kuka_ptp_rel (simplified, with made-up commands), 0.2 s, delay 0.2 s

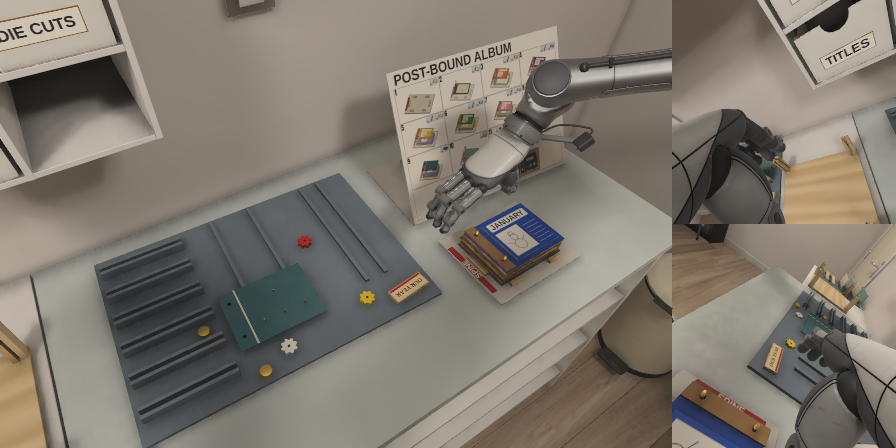R joints -9 85 -13 109 117 -52 -69, 409 -489 879, -1 5 -100, 38 92 4, 104, tips 6 -39 115, 25 142 112, 7 142 113, -12 143 109. L joints 64 64 -48 117 58 -85 63, 673 250 1166, 0 0 -100, -100 0 0, 104, tips 9 10 133, 25 -112 135, 7 -113 135, -11 -113 131. Torso joints 788. Base. Camera 280 118 1473, 40 -54 -74, -81 -59 0

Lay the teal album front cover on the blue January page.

R: PTP_REL {A1 1.41, A2 1.12, A3 -3.77, A4 4.97, A5 -7.08, A6 9.89, A7 11.42}
R: SET_thumb({thumb_x 0.7, thumb_y 6.2, thumb_z 6.4})
R: SET_index({index_x 0.0, index_y -6.5, index_z 6.0})
R: SET_middle({middle_x 0.0, middle_y -7.2, middle_z 5.2})
R: SET_ring({ring_x 0.0, ring_y -6.3, ring_z 5.8})
L: PTP_REL {A1 0.05, A2 0.00, A3 0.02, A4 -0.05, A5 0.06, A6 -0.01, A7 -0.04}
